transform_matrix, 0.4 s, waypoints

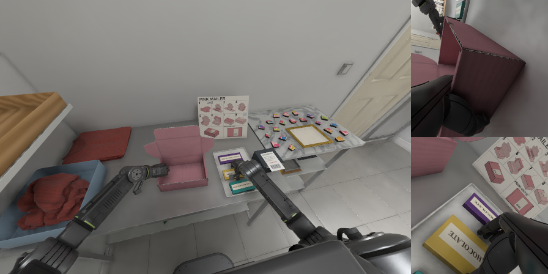R 486 -258 855, 2 -3 -100, 100 -3 2, 70, tips 12 -3 104, 17 79 107, 3 80 105, -10 81 102, -23 82 89. L 558 129 860, 53 4 -85, 0 100 5, 4, tips 12 -32 103, 16 -48 104, 3 -49 104, -10 -49 102, -24 -49 92. Base. Camera 131 -17 1522, 69 -15 -71, -21 -98 0
right matrix: 0.035 0.999 0.016 0.486 0.999 -0.035 -0.026 -0.258 -0.026 0.017 -1.000 0.855; gripper: 0.070; thumb: 0.012 -0.003 0.104; index: 0.017 0.079 0.107; middle: 0.003 0.080 0.105; ring: -0.010 0.081 0.102; little: -0.023 0.082 0.089
left matrix: -0.851 0.004 0.525 0.558 0.028 0.999 0.038 0.129 -0.525 0.047 -0.850 0.860; gripper: 0.004; thumb: 0.012 -0.032 0.103; index: 0.016 -0.048 0.104; middle: 0.003 -0.049 0.104; ring: -0.010 -0.049 0.102; little: -0.024 -0.049 0.092
base: 0.000 0.000 0.000

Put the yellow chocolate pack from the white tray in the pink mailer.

right matrix: 0.036 0.999 0.018 0.487 0.999 -0.035 -0.025 -0.258 -0.024 0.018 -1.000 0.853; gripper: 0.051; thumb: 0.012 0.005 0.104; index: 0.017 0.073 0.105; middle: 0.003 0.070 0.105; ring: -0.010 0.071 0.102; little: -0.023 0.071 0.091
left matrix: -0.850 0.004 0.526 0.558 0.026 0.999 0.035 0.129 -0.526 0.043 -0.849 0.859; gripper: 0.000; thumb: 0.014 -0.057 0.090; index: 0.016 -0.036 0.099; middle: 0.004 -0.044 0.101; ring: -0.009 -0.046 0.101; little: -0.024 -0.048 0.092
